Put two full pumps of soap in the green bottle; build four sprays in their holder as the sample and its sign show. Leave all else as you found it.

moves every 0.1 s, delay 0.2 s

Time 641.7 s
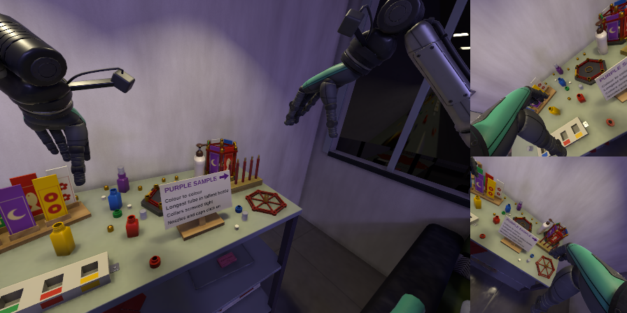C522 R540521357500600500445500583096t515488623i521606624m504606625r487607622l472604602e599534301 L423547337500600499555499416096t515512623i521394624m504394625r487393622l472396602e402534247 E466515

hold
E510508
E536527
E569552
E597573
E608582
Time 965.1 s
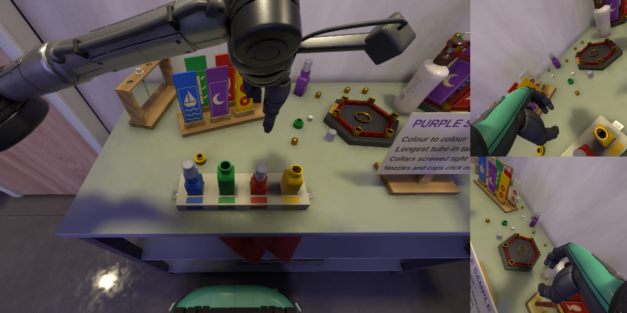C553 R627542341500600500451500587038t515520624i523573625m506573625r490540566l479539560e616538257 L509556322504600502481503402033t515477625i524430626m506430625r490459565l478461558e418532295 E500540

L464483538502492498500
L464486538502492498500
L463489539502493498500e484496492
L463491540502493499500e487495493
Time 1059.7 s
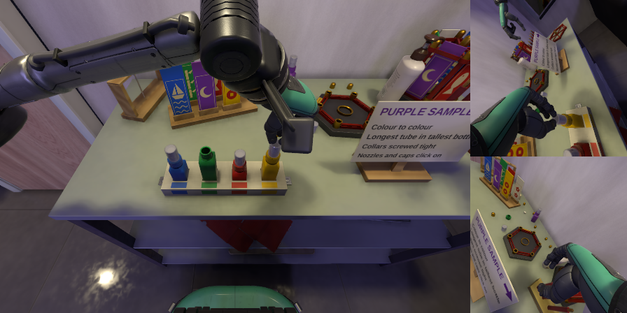C553 R627542342500600500451500587038t515520624i523573625m506573625r490540566l479539560e616538257 L516565311492599515408498462001t515462624i524449626m506444625r490460566l479461560e415536294 E500540

L499503503491500498500t500497499i499502499m500501499l500500499
L500504501495500498500t501492497i499504498m500503498r500500498l500500498
L500505500498500499500r500500497l501500497
L499507500t501496499i499502499m500501500r500500497
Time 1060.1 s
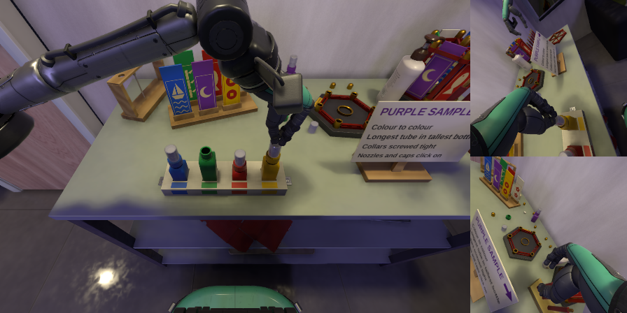C553 R627542341500600500451500587038t515520624i523573625m506573625r490540566l479539560e616538257 L516566312495600500407495462000t515459625i524449626m506448625r490460566l479461560e415538293 E500540

L499509500t501491497i498504499m500503499r500500497l501500497
L499511500t502486495i498506498m499506498r500500497
L499513500t502487495r500500497l500500498
L499515501r500500497l500500498
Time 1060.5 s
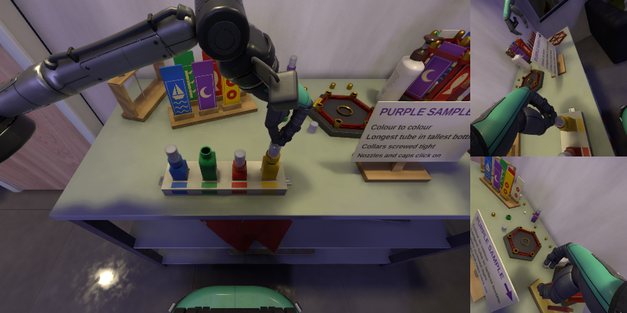C552 R627542342500600500451500587038t515520624i523573625m506573625r490540566l479539560e616538257 L517566312497600499407497462000t515457624i523450625m506448625r490460562l479461556e415539294 E500540

L499517500l500500498
L500500501500500501500r500499497l500499498
L499500501499500501500
L500501501l500499498
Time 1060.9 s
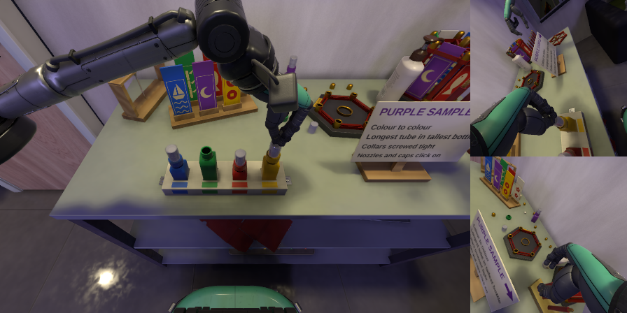C552 R627542342500600500451500587038t515520624i523573625m506573625r490540566l479539560e616538258 L517567312497600499407497462000t515457624i523451625m506450624r490460559l479461554e415539294 E500540

Lr499499499
Lr499499499l500499499
Ll500499499
Lr500499499
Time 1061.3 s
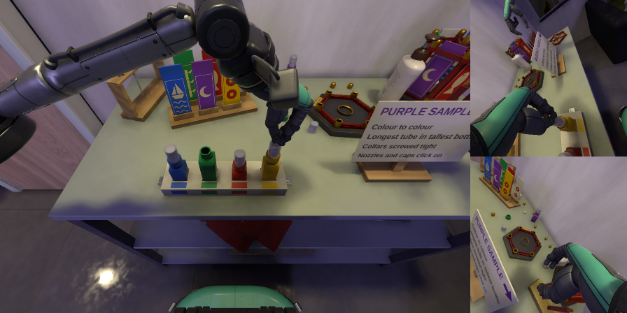C553 R627542341500600500451500587038t515520624i523573625m506573625r490540566l479539560e616538257 L517566312497600498407496462000t514457624i524451625m505450625r490459557l478459552e415539293 E500540

L498498501500500501500t502488496m500503498
L495487503500499501500t501497498i500498499m501497499r500500502l500501501
L489475508500496500500t500510500i502486501m501488500r500501504l501501503
L478471517500491500500t500518501i501484501m500484501r500501506l501502508
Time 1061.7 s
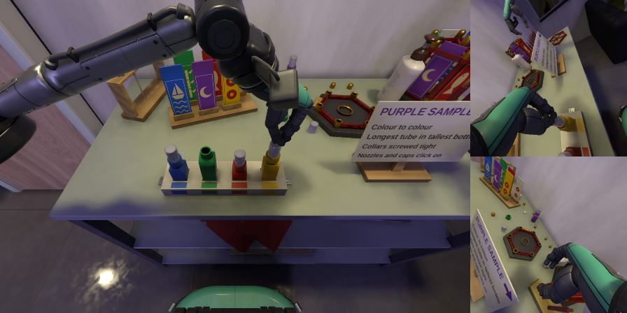C553 R627542341500600500451500587038t515520624i523573625m506573625r490540566l479539560e616538257 L516566312496600498408496462000t514456624i524450625m506449625r490458556l478458551e414538293 E500540

L468473526501486500500t500517501i500486500m500487501
L463474530501484500500
L462474530500484500500r500500502
L461477530500484500500r500500502l500500501e482487490
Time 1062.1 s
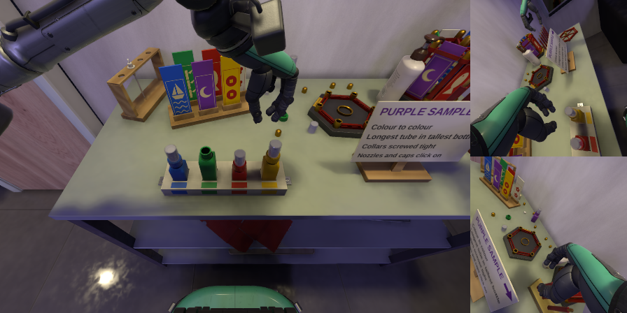C553 R627542341500600500451500587038t515520624i523573625m506573625r490540566l479539560e616538257 L506554321497600498414496448023t515472624i524435626m506434625r490459562l479461558e408533291 E500540

L461480531501484500500r500500502e483488490
L460483532501484500500r500500502e486491491
L459486533501484500500e488494492
R500500500 L458490534501484500500r500501501e489495492
